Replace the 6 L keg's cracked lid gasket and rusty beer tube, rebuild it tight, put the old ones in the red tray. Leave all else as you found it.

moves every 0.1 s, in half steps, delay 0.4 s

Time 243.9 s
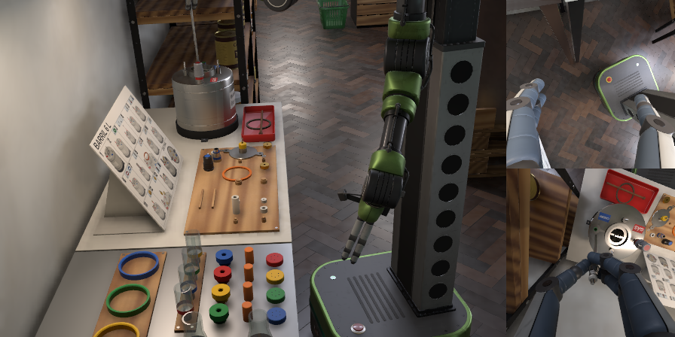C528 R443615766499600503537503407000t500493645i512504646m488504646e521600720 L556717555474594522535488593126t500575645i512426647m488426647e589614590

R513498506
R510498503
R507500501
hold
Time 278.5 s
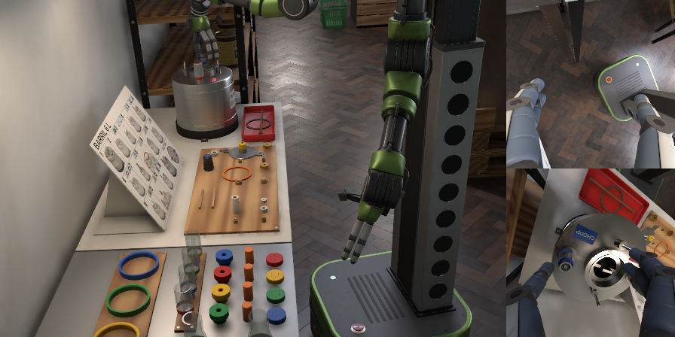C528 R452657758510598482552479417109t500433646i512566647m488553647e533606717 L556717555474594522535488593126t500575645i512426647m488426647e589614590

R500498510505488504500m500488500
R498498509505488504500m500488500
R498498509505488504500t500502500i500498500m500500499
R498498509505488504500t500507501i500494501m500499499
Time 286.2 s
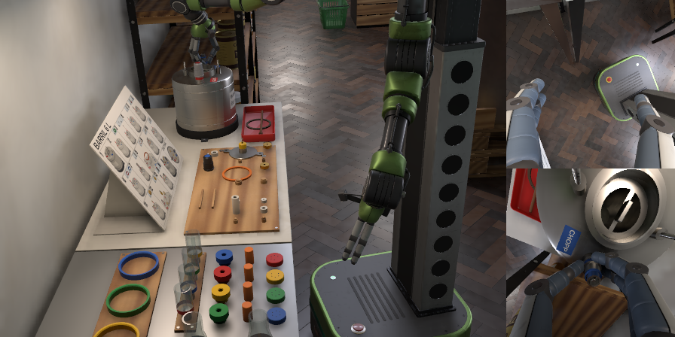C528 R450665764495600497414494449013t500484643i512510645m488518646e516595723 L556717555474594522535488593126t500575645i512426647m488426647e589614590

Rt500499500i500499500m500499500
R495494509t500499500i500501500m500501500
R495494509t500498500i500502500m500502500
R495494509t500498500i500503499m500503500
R497492507t500495500i500508499m500505500
R499490504499498502500t500493501i500510499
R503486503499492502500t500493501i500510500
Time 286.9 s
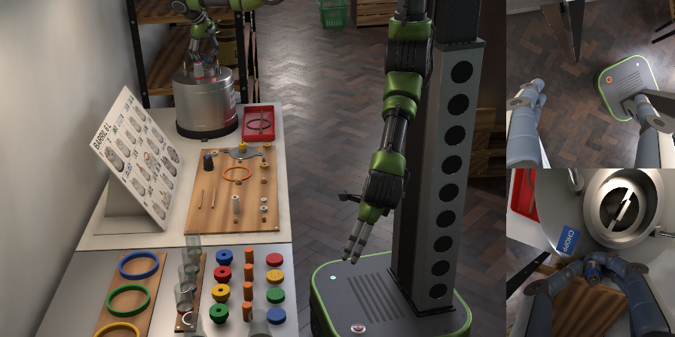C528 R450664764495600497414494449018t500481644i512512646m488520647e516595724 L556717555474594522535488593126t500575645i512426647m488426647e589614590

R504480498499484502500t500498501
R504470498500476500500i500502501
R503460497500468500500i500499501
R501452498500460500500
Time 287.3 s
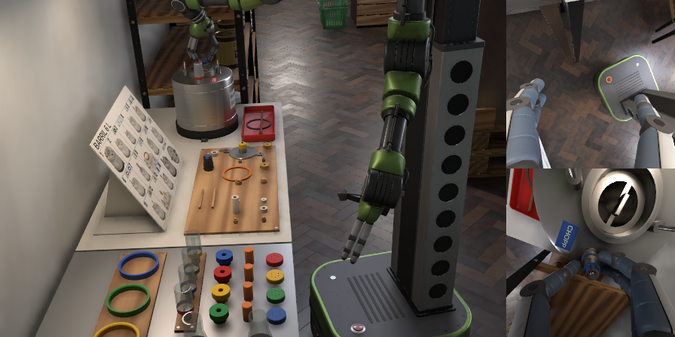C528 R449663766494600497414493449031t500475644i512522646m488524647e515595724 L556717556474594522536488593126t500575645i512426647m488426647e589614590

R503450497500454500500
R505452494503450500500
R507456488504450498500
R511464480504450498500
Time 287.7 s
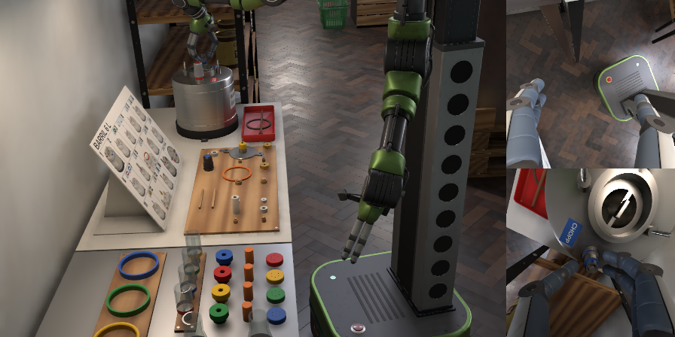C528 R449658766494600496422493438034t500474645i512526647m488525647e518597722 L556717556474594522535488593126t500575645i512426647m488426647e589614590

R510468478504450498500
R512472476504452498500
R512474476507452498500
R512474476507452498500
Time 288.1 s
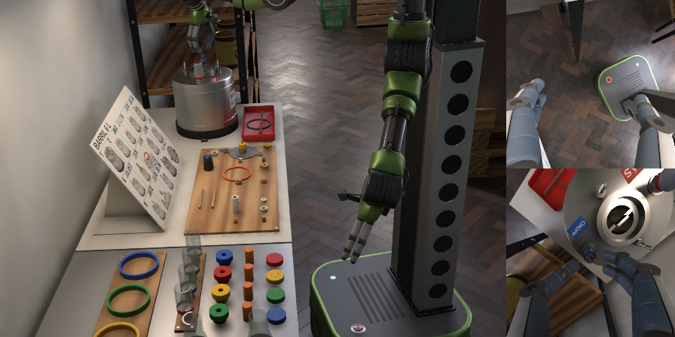C528 R449651764496600495442494419033t500474645i512525647m488525647e522600719 L556717556474594522535488593126t500575645i512426647m488426647e589614590

R512474476507452498500
R510476478504454498500
R510480482504464498500
R507488488503478500500
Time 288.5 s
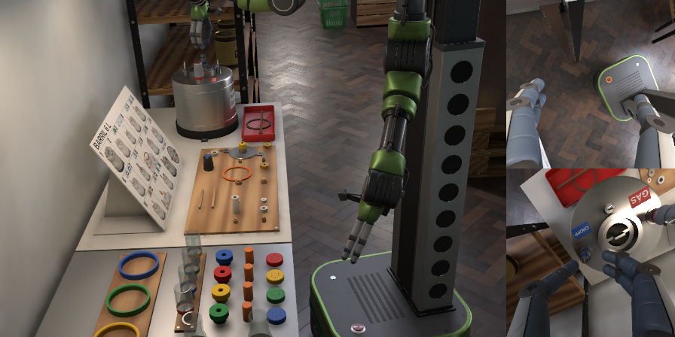C528 R451647761498600497466497406033t500474645i512525647m488525647e527603716 L556717555474594522535488593126t500575645i512426647m488426647e589614590

hold
hold
hold
R502498501
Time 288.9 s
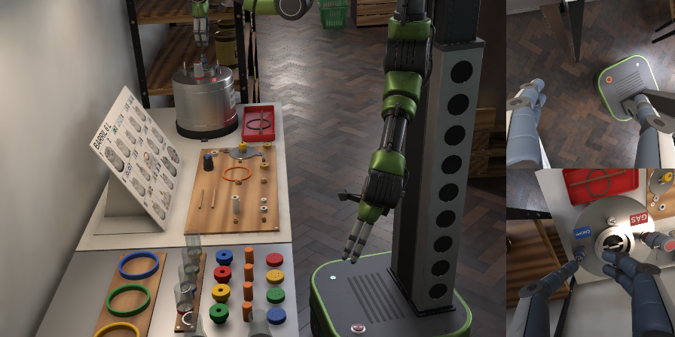C528 R452643757500600500489500401033t500474645i512525647m488525647e531606713 L556717555474594522535488593126t500575645i512426647m488426647e589614590

Rt500493503i500507502m500507502
Rt500477505i500523504m500523504
Rt500461502i500537502m500535502
Rt500461498i500538499m500541498
Rt500471496i500530496m500530496
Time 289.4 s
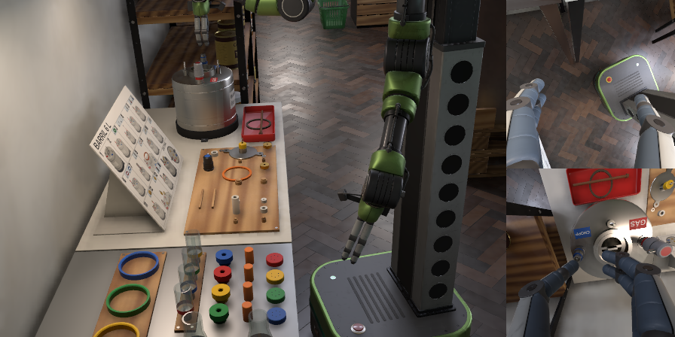C528 R452643757500600500492500400034t500474645i512525647m488525647e531606713 L556717555474594522535488593126t500575645i512426647m488426647e589614590

Ri500517496
Rt500494498
hold
R503494497t500504499i500497499m500497499
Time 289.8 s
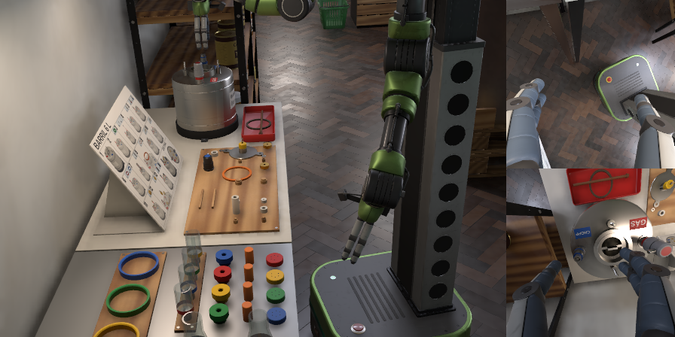C528 R452643757500600500492500400111t500435648i512562650m488563650e531606713 L556717555474594522535488593126t500575645i512426647m488426647e589614590

R510478482500494500500t500512500i500488500m500489500
R516464464500488500500t500512500m500489500
R527464442500484500500t500511500i500489500m500489500
R535476425502484501500t500511500i500489500m500489500
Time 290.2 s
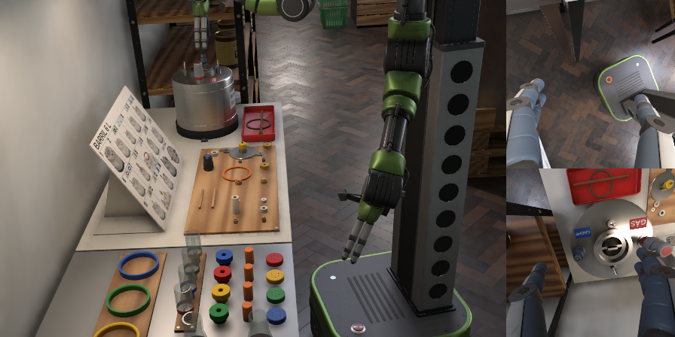C528 R452643757500600500492500400126t500425646i512574647m488573647e531606713 L556717555474594522535488593126t500575645i512426647m488426647e589614590

R538490415502486501500t500511500i500489500m500489500
R541500412502486501500t500511500i500489500m500489500
R538504412500486500500t500511499i500489499m500489499
R539506413501486498500t500511495i500489495m500489495
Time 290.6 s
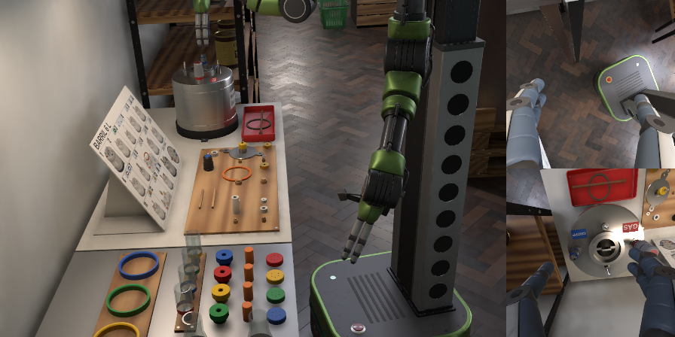C528 R455638751500600501498501400104t500439646i512560647m488560647e535608710 L556717555474594522535488593126t500575645i512426647m488426647e589614590

R538508412501486498500t500512490i500488490m500489490
R538510412500486500500t500513485i500487485m500487485
R535516412500486500500t500511488i500489488m500489488
R532520413500486500500t500511493i500490493m500489493
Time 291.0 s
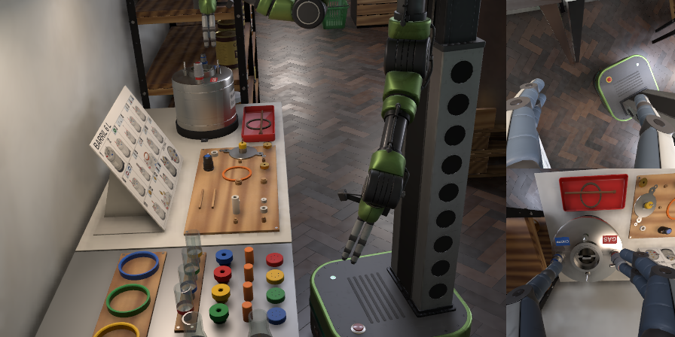C528 R461638737499600502506502400077t500453645i512546646m488546646e544611704 L556717555474594522535488593126t500575645i512426647m488426647e589614590

R529526413500486500500t500510498i500490498m500490498
R527530413500488500500t500511499i500487499m500487499
R524536416500488500500t500502499i500498499m500498499
R520540418502488501500t500505498i500497499m500497499
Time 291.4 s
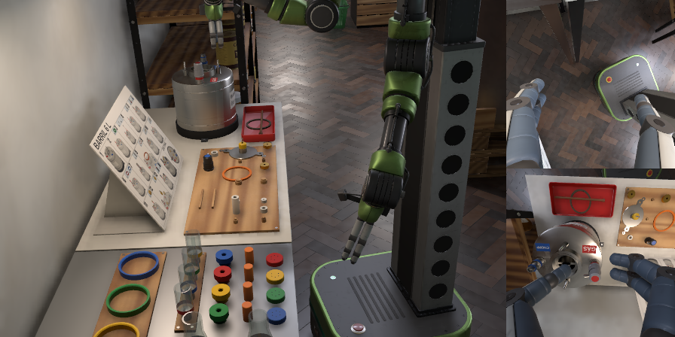C528 R466640723499600503514503401045t500468631i512530632m488531632e552613701 L556717555474594522535488593126t500575645i512426647m488426647e589614590

R517546419500486500500t500503500i500499500m500499500
R516548420500486500500t500504499i500497500m500497500
R515552422500488500500t500504498i500496499m500495499
R512554425500488500500t500500501i500500501m500500501
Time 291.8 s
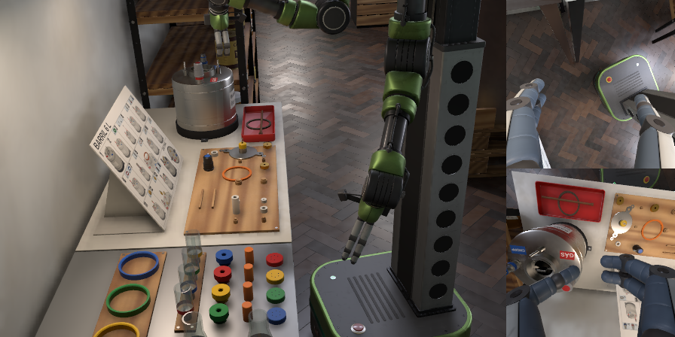C528 R470645708499600503521504402027t500477629i512521630m488521630e558614699 L556717555474594522535488593126t500575645i512426647m488426647e589614590

R508558427500488500500t500502500i500499500m500499500
R505560427500488500500t500501502i500498501m500499501
R504562429500490500500t500501499i500498499m500498499
R503562430499490502500t500500501i500498500m500498500
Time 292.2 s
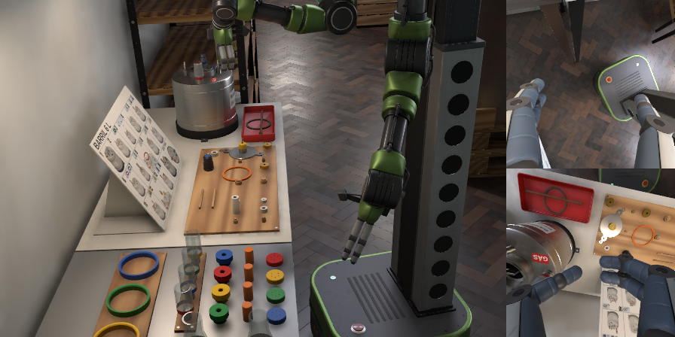C528 R473653695498600504528505404020t500482628i512519630m488518630e561614698 L556717555474594522535488593126t500575645i512426647m488426647e589614590

R503564433499490502500m500499500
R503566433499490502500
R502566434500490500500
R502566434502490501500
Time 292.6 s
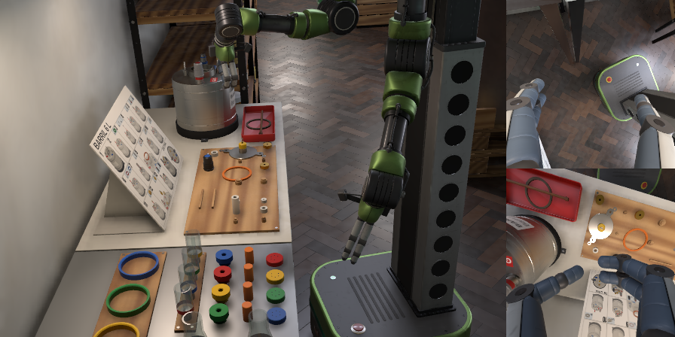C528 R473663683498600505534505406018t500482629i512517630m488517630e560614697 L556717555474594522535488593126t500575645i512426647m488426647e589614590

R502568437502490501500
R502572440500490500500
R501574444500490500500
R502578450500490500500
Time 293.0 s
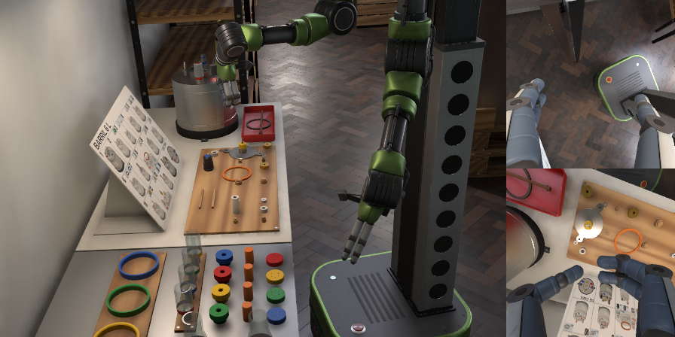C528 R473674672498600505539506408017t500482630i512517630m488517630e557614694 L556717555474594522535488593126t500575645i512426647m488426647e589614590

R501582457499490502500
R501586464499492502500
R502588476499494502500
R501586483500494500500
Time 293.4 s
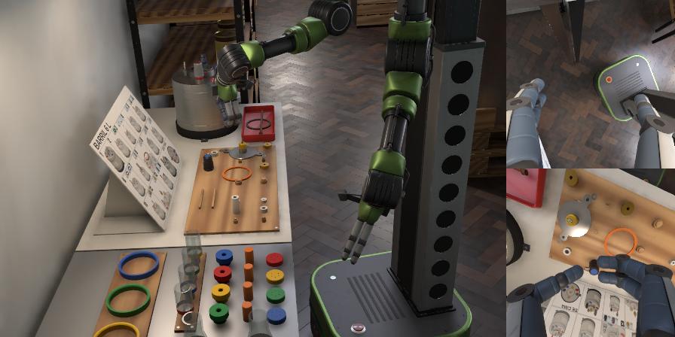C528 R473686662497600506544507411017t500482630i512517630m488517630e552612689 L556717555474594522535488593126t500575645i512426647m488426647e589614590

R503576493
R503560497500496500500
R503536500
hold
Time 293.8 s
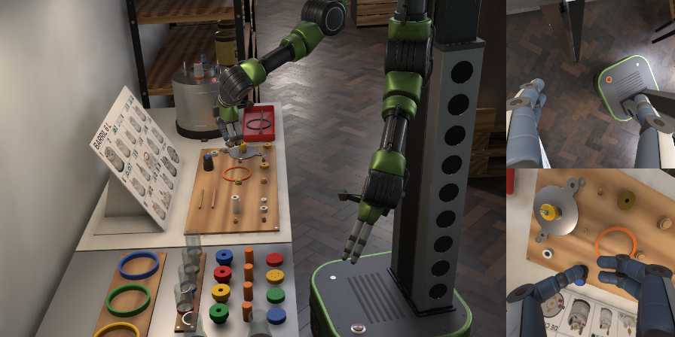C528 R473700656497600506548507413017t500482630i512517630m488517630e546610684 L556717555474594522535488593126t500575645i512426647m488426647e589614590

hold
hold
hold
hold
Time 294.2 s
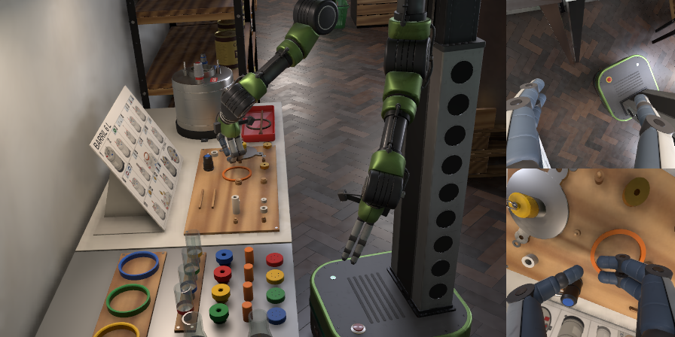C528 R473710655497600506550507414017t500482630i512516630m488517630e542609681 L556717555474594522535488593126t500575645i512426647m488426647e589614590

hold
hold
hold
R500500503
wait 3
R500516500
R500530497
R500536497
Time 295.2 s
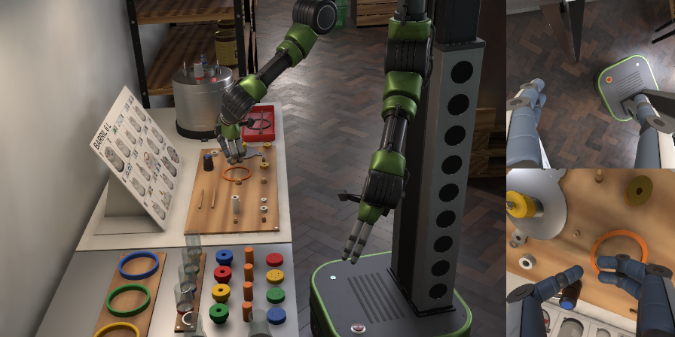C528 R473710656497600506550507414017t500482630i512516630m488517630e542608680 L556717555474594522535488593126t500575645i512426647m488426647e589614590

R500532497
R501522498
R502514501
hold
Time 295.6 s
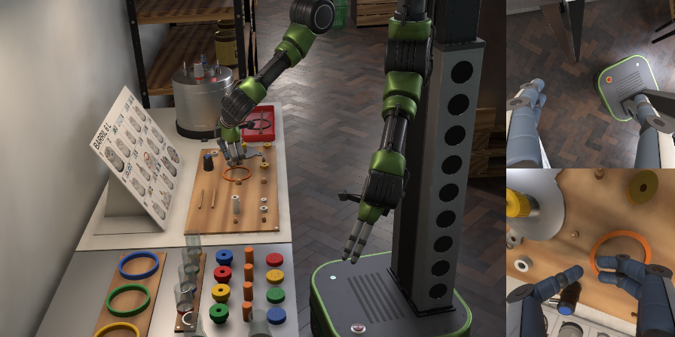C528 R473714655497600506550507414017t500482630i512516630m488517630e538607678 L556717555474594522535488593126t500575645i512426647m488426647e589614590

R502502501
hold
R502500501
hold
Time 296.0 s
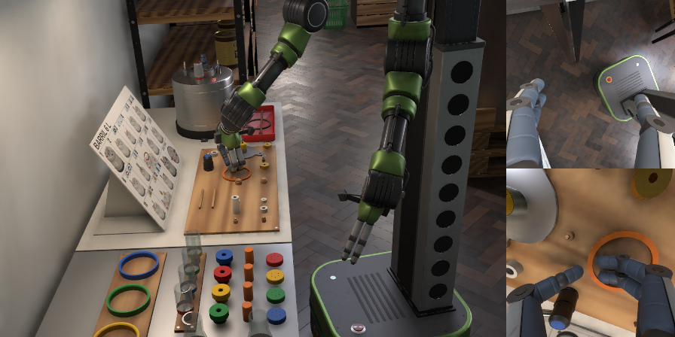C528 R473717655497600506550507414017t500482630i512516630m488517630e535605675 L556717555474594522535488593126t500575645i512426647m488426647e589614590

hold
hold
Rt500505500i500495500m500495500
hold
Rt500505500m500495500
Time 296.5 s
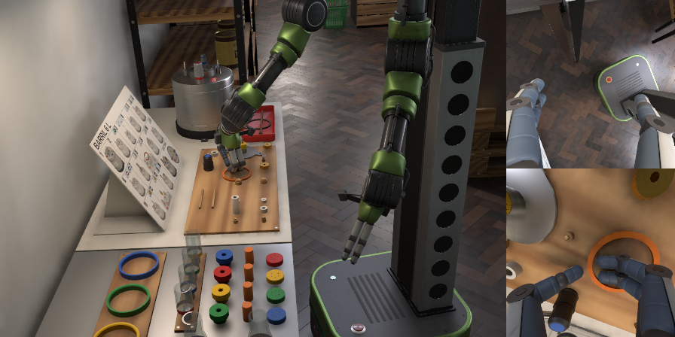C528 R473718655497600506550507414017t500482630i512516630m488517630e534604675 L556717555474594522535488593126t500575645i512426647m488426647e589614590

Rt500505500i500495500m500495500
Rt500505500i500495500m500495500
Rt500505500i500495500m500495500
Ri500498500m500498500
Rt500503498i500499499m500498499
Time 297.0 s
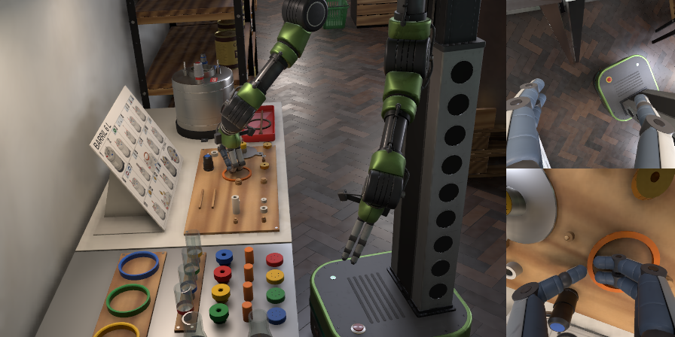C528 R473718655497600506550507414007t500488630i512511630m488511631e535604675 L556717555474594522535488593126t500575645i512426647m488426647e589614590

Rt500504497i500498498m500497498
Rt500506496i500496497m500495497
hold
Rt500506497i500495497
Ri500494497m500494497
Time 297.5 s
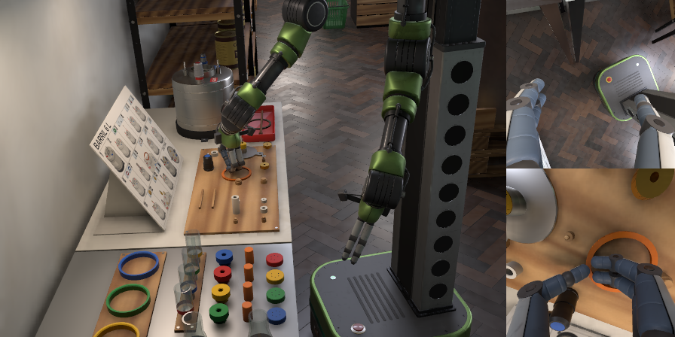C528 R473717655497600506550507414001t500491629i512509631m488509631e535604675 L556717555474594522535488593126t500575645i512426647m488426647e589614590

Rt500507496
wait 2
R502496501
R502492501
R502486501
R502476501
